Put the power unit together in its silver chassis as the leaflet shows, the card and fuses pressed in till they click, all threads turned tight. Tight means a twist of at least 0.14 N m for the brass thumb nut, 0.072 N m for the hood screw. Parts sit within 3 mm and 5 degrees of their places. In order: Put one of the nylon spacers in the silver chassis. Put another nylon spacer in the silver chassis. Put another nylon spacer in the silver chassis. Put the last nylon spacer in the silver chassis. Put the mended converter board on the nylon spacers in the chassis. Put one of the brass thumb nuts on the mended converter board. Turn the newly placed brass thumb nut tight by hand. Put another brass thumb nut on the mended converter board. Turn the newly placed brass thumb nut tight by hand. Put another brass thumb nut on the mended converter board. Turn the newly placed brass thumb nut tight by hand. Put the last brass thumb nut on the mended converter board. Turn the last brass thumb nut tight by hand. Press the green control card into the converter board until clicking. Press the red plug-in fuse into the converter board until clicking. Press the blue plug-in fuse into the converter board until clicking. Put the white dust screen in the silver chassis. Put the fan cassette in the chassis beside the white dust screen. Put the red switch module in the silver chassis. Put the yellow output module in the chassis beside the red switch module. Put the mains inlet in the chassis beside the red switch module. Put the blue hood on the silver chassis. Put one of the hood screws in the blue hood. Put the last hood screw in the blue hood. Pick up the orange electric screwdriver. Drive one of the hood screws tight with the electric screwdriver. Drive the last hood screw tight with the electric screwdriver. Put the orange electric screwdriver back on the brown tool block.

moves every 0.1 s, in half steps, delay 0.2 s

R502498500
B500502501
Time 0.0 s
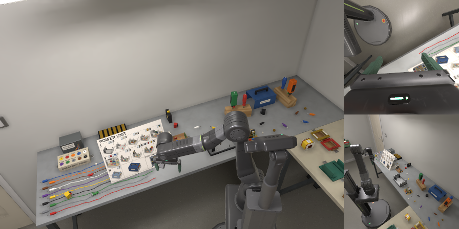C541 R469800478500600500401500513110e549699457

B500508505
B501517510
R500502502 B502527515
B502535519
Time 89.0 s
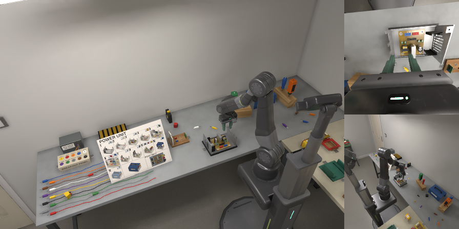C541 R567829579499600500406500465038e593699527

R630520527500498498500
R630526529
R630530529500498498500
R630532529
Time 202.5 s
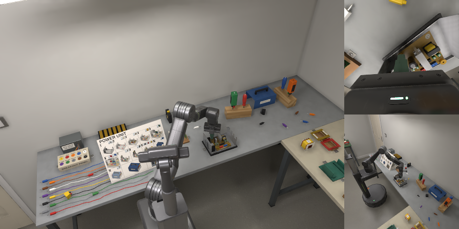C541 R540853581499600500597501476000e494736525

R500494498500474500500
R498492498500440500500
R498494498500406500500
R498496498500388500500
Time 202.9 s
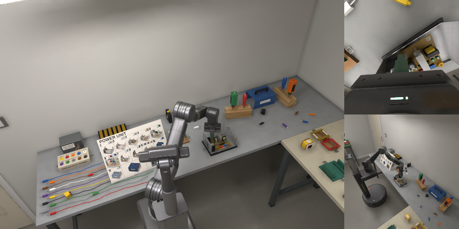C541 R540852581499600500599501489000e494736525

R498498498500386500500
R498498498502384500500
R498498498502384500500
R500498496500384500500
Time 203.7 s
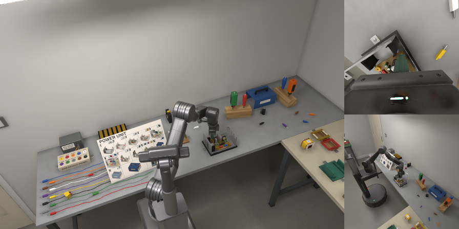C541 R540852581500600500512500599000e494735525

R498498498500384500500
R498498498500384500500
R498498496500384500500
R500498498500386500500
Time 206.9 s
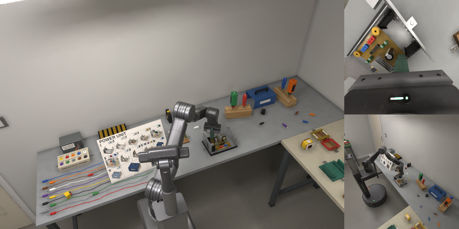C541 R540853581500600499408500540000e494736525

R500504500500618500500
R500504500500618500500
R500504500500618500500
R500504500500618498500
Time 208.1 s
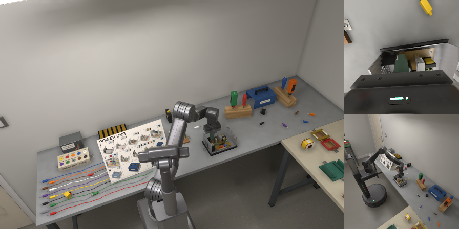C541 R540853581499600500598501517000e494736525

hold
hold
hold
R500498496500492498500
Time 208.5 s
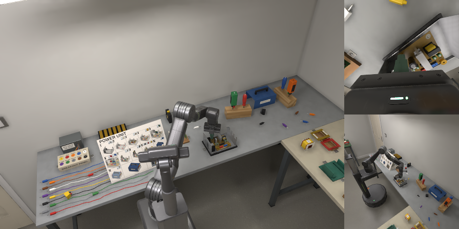C541 R540853581499600500597501476000e494736525

R500494496500476500500
R500492498500440500500
R498494498500406500500
R498496498500388500500
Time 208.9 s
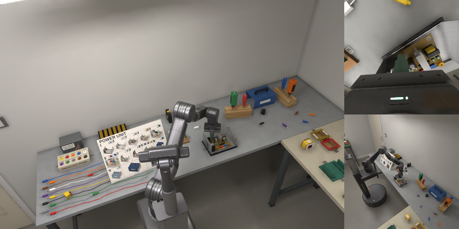C541 R540852581500600500599500484000e494736525

R498498498500384500500
R500498498500384500500
R498498498500384500500
R498498498500384500500
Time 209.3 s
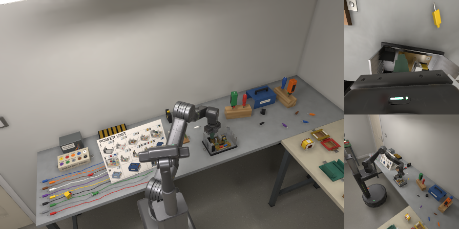C541 R540852581500600499576500565000e494736525

R498498498500384500500
R500498498500384500500
R500498498500384500500
R498498498500384500500
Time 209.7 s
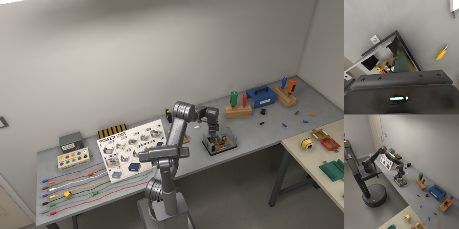C541 R540852581500600499501501600000e494736525

R498498498500384502500
R498498498500384502500
R500498496500386500500
R500498496500386500500
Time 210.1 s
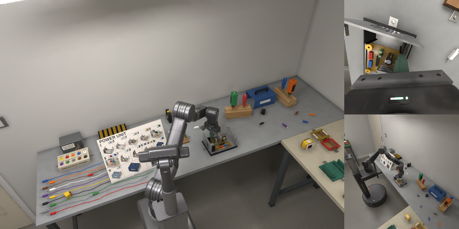C541 R540852581500600500426500567000e494736525

R498498498500384500500
R498498498502384500500
R498498498502384500500
R500498498500384500500
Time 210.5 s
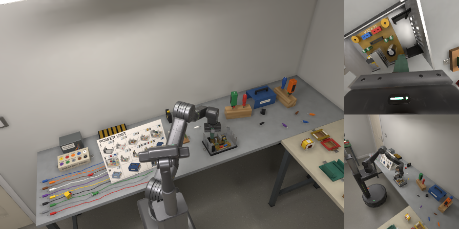C541 R540852581500600500401500488000e494736525

R500498498500384500500
R498498498500384500500
R498498498500384500500
R498498498500384500500
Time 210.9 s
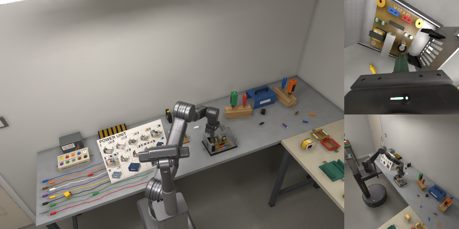C541 R540852581500600500443500418000e494736525

R498498498502384500500
R498500498502384500500
R500502498500394500500
R500504498500442500500
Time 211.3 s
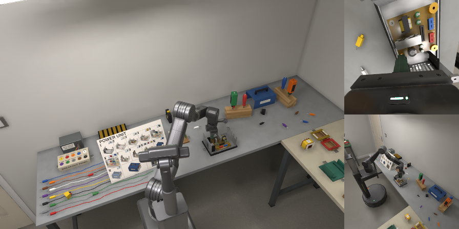C541 R540852581499600500525500403000e494736525

R498506498500498500500
R498504496500556500500
R498504496500596500500
R498504496500614500500
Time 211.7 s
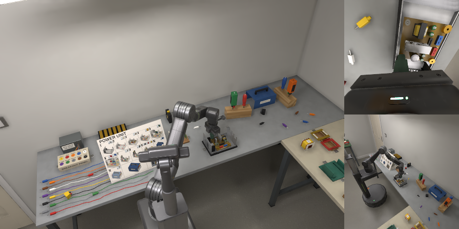C541 R540853581500600500551500414000e494736525

R498504496500618500500
R498504498500620500500
R498504498500620500500
R498504498500618500500
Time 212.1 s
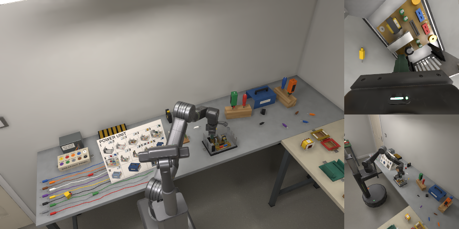C541 R540853581500600500473500404000e494736525

R498504498500618500500
R498504498500618500500
R498504500500618500500
R498504500500618500500
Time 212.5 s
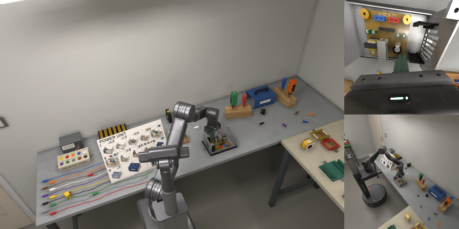C541 R540853581500600500415500448000e494736525

R498504500500618500500
R498504500500618500500
R498504500502618500500
R498504500502618498500
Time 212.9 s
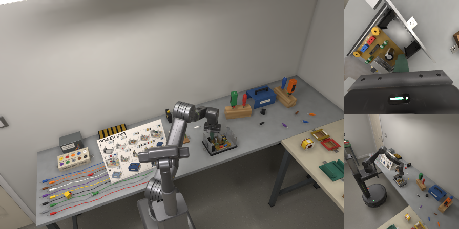C541 R540853581500600499408500540000e494736525

R500504500500618500500
R500504500500618500500
R500504500500620500500
R500504500500620498500
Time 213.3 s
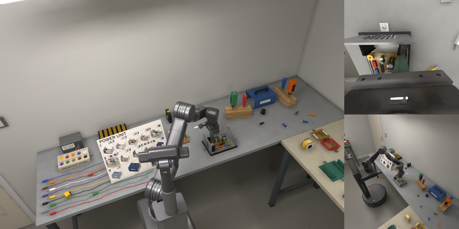C541 R540853581500600499469500595000e494736525

R500504500500618498500
R500504500500618500500
R500504500502618500500
R500504498500618498500
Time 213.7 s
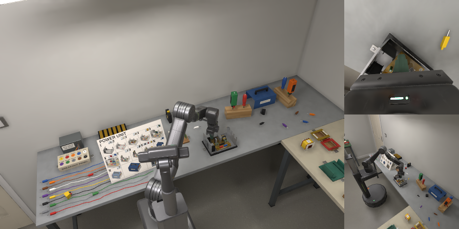C541 R540853581500600499552501586000e494736525

R500504498500618498500
R500504498500618500500
R500504498500610500500
R500504498500572500500
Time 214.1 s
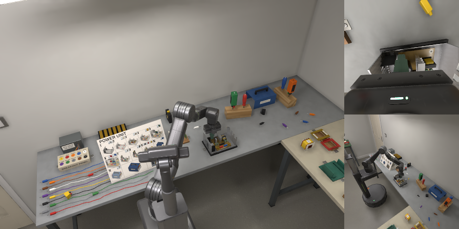C541 R540853581500600500598500517000e494736525

hold
hold
R500504496500502498500
hold
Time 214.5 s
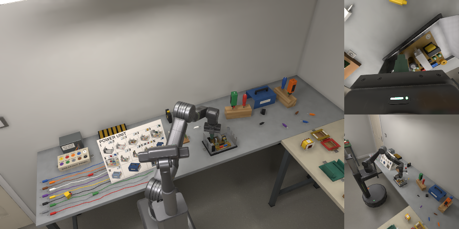C541 R540853581499600500597501476000e494736525

hold
R500498496500492500500
R500494496500476500500
R500492498500440500500
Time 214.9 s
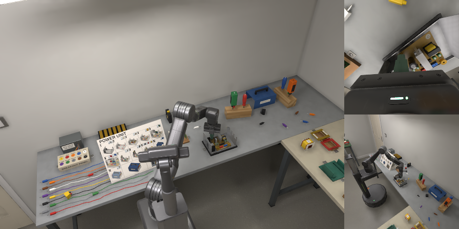C541 R540853581500600500597500476000e494736525

R498494498500406500500
R498496498500388500500
R498498498500384500500
R498498498500384500500
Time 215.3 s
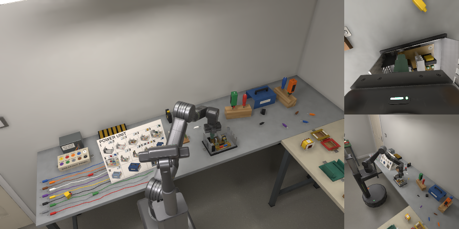C541 R540852581500600500596500527000e494736525

R498498498500384500500
R498498498500384500500
R498498498500384500500
R500498498500384500500
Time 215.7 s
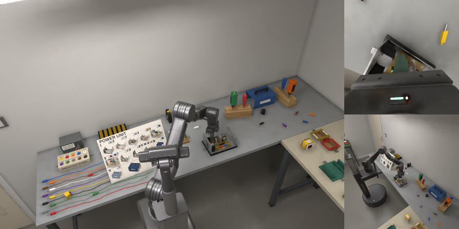C541 R540852581500600500543500590000e494736525

R500498498500384500500
R500498498500384500500
R498498496500384500500
R498498496500384500500
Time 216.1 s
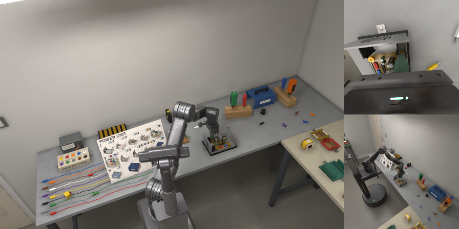C541 R540852581500600500460500592000e494736525

R498498498500384500500
R500498498500384500500
R498498498500384500500
R498498498500386500500
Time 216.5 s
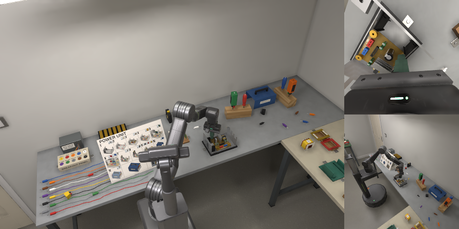C541 R540852581500600500405500530000e494735525

R498498498500386500500
R500498498500384500500
R500498498500384500500
R498498498500384500500
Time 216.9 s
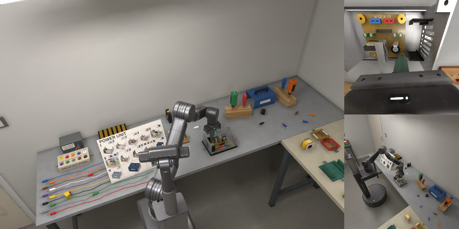C541 R540852581500600500414500449000e494735525

R498498498500384500500
R498498498500384500500
R498500498500384500500
R498500498502384500500
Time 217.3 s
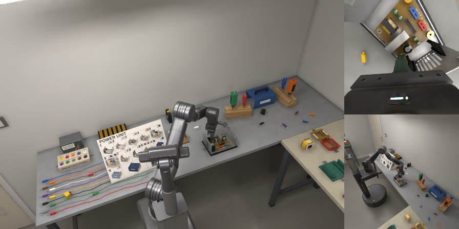C541 R540852581500600500483500402000e494736525

R500502498502394500500
R500504496500442500500
R498506498500498500500
R498504498500556500500
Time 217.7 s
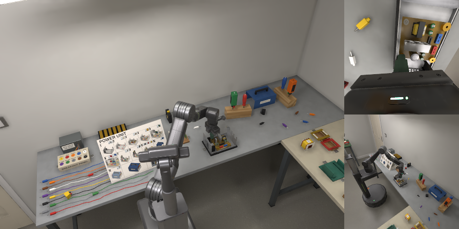C541 R540853581500600500557500418000e494736525

R498504498500596500500
R498504498500614500500
R498504498500618500500
R498504498500618500500
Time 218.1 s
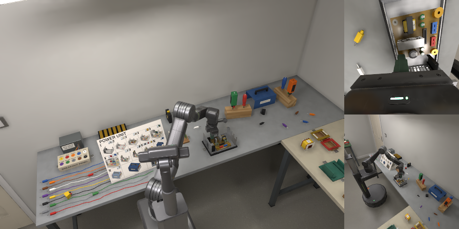C541 R540853581500600500515500401000e494736525

R498504498500618500500
R498504498500618500500
R498504498500620500500
R498504500500620500500
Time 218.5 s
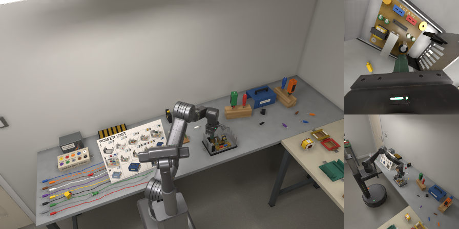C541 R540853581500600500444500417000e494736525

R498504500500618500500
R498504500500618500500
R500504500500618500500
R500504498500618500500
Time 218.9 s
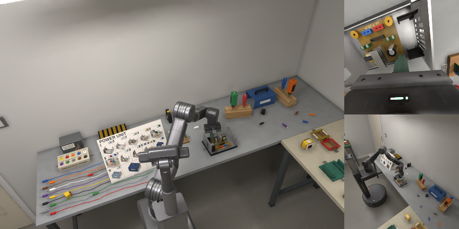C541 R540853581500600500400500498000e494736525

R500506498500618498500
R500510498500618498500
R500514498500618500500
R500518498500620500500
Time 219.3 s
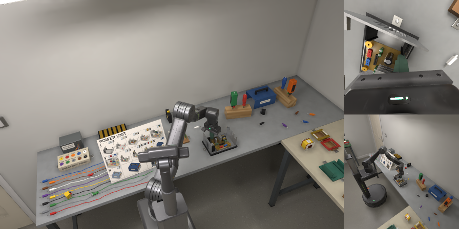C541 R540853581500600500433501574000e494736525

R500524498500620500500
R500528496500618500500
R500532496500620500500
R498532498498620500500
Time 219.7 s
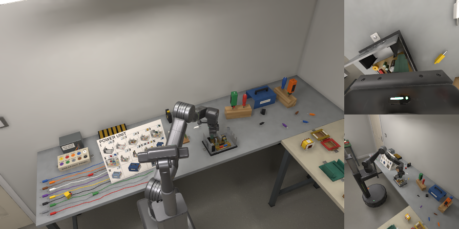C541 R540853581500600500511500599000e494736525

R496532500500620500500
R496532500500620500500
R498532500500620500500
R498532502500620500500
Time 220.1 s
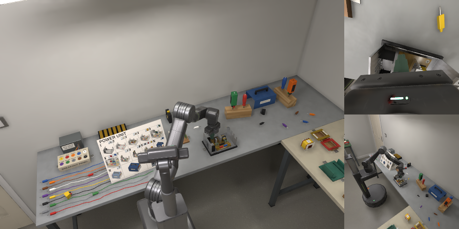C541 R540853581500600500582500557000e494737525

R498532502500612500500
R498532502500572500500
R498532502500530500500
hold
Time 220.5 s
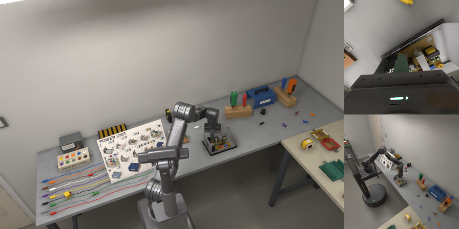C541 R540853581500600500598500482000e495737525

hold
R498524502500504500521
R498510502
R498484502
R498454502
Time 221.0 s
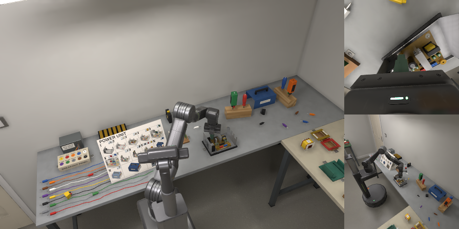C541 R540853581500600500597500476000e494737525

R498420498
R496404498
R496410498500500500500
R494426502500496500500
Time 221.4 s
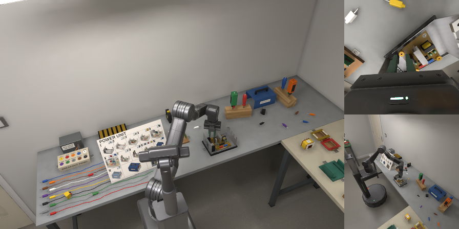C541 R540847581500600500597500475021e493732522

R483450511500488500500
R468470521500478500500
R449492536500466500500
R434506547500454500500
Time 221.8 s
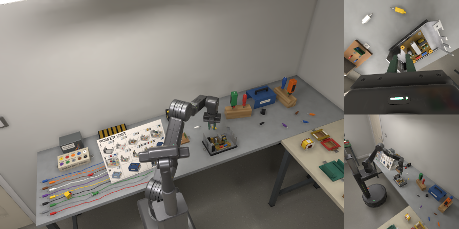C541 R538829582500600500598500479021e489726517

R413514555500442500500
R399518556500432500500
R387520551500426500500
R384522543500424502500
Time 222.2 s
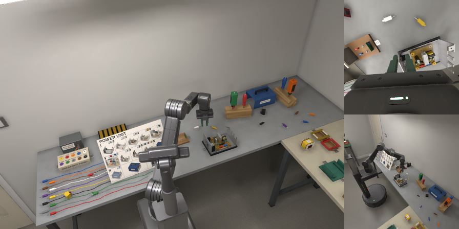C541 R525829592500600500599500512021e482727522

R381522536500422502500
R379522530502422500500
R376522522502422500500
R375522512500422502500
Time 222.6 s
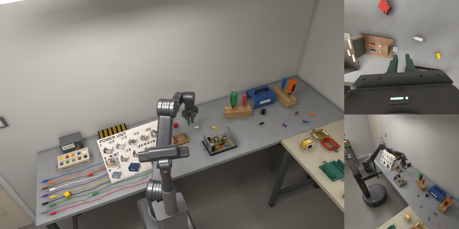C541 R501834602500600499578501563021e471730527

R375524502500424502500
R378524492500426500500
R385522485500430500500
R395518479500438500500
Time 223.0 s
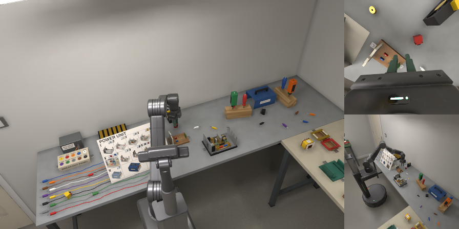C541 R474839606500600499531501595021e457731529

R411516479502448502500
R425514482500456502500
R441512485500464500500
R453510488500472500500
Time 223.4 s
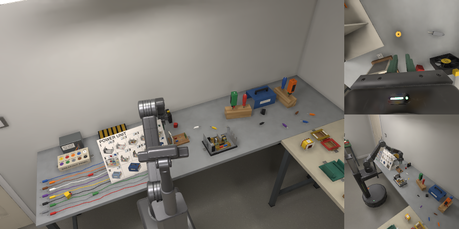C541 R452844602501600500485500599021e445730528

R469504489500482502500
R481502492500490502500
hold
hold
